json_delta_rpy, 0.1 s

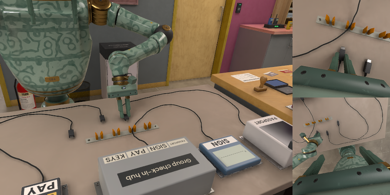R 364 46 365, 0 0 -100, 3 -100 0, 110. L 422 261 15, 42 1 -91, 4 -100 1, 17. Base. Camera 1121 55 464, -82 35 -45, 36 93 5

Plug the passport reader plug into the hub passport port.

{"left": {"position": {"x": 0.5, "y": 0.1, "z": 5.4}, "grip": 0.00}}
